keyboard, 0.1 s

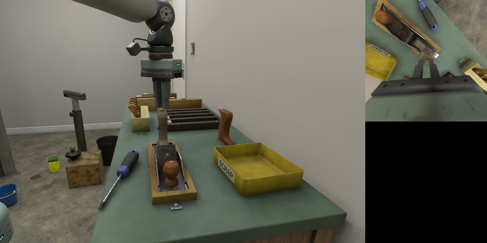R -57 130 588, 0 100 0, -82 0 58, 16. Camera 287, 0 30 95, 100 0 0

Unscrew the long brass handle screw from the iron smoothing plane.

> f4
